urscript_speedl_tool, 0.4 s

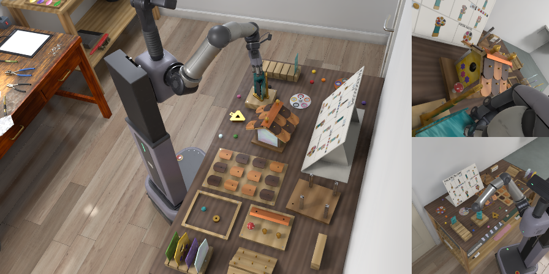R 66 1356 1469, 0 100 -4, 7 -4 -100, 0, tips 13 34 105, 21 45 106, 5 46 105, -8 34 48. Base. Camera 1527, -10 77 63, 99 13 0

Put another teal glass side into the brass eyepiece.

speedl(in_tool([0.000, 0.001, 0.011, 0.00, 0.00, 0.00]), a=5)
rq_move(255)
set_thumb([0.000, 0.000, 0.000])
set_index([0.000, 0.000, 0.000])
set_middle([0.000, 0.000, 0.000])
set_ring([0.000, 0.000, 0.000])
set_base([0.000, 0.000, 0.000])
